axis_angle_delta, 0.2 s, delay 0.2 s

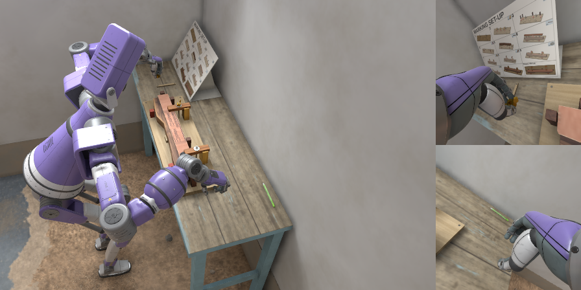R 452 -371 972, 0 0 -100, 100 -1 0, 44, tips 15 17 124, 24 76 125, 6 76 125, -10 40 66. L 411 462 942, 1 0 -100, -73 -68 0, 10, tips 16 -33 124, 23 -59 125, 6 -56 125, -10 -43 56. Base. Camera 110 -1161 2107, 28 64 -72, 94 -32 7

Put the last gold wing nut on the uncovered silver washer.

right position: 0.0 0.0 0.0; rotation: 0.87 -0.49 0.09 0.1; gripper: 4.4; thumb: 0.0 0.0 0.0; index: 0.0 0.0 0.0; middle: 0.0 0.0 0.0; ring: 0.0 0.0 -0.1
left position: 3.5 -9.8 0.2; rotation: -0.02 0.06 1.00 4.4; gripper: 0.0; thumb: 0.0 -1.3 -0.4; index: -0.1 0.5 -0.1; middle: 0.0 0.7 -0.3; ring: 0.0 0.0 0.0
